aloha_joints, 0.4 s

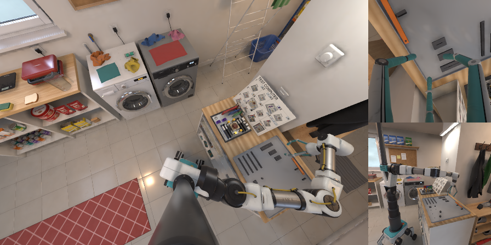R joints 83 79 -91 69 99 -82 -94, 463 -698 93, 2 14 -99, 13 98 14, 84, tips 0 -48 199, 42 24 200, -42 24 199. Torso joints 425. Base. Camera 34 8 1064, 34 14 -93, 37 -93 -1
[1.456, 1.384, -1.582, 1.212, 1.731, -1.439, -1.633, 0.48, 0.000, -0.048, 0.199, 0.042, 0.024, 0.200, -0.042, 0.024, 0.199, 0.425, 0.000, 0.000, 0.000]

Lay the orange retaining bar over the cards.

[1.402, 1.328, -1.612, 1.010, 1.781, -1.387, -1.794, 0.48, 0.000, -0.049, 0.199, 0.042, 0.025, 0.200, -0.042, 0.024, 0.199, 0.424, 0.000, 0.000, 0.000]
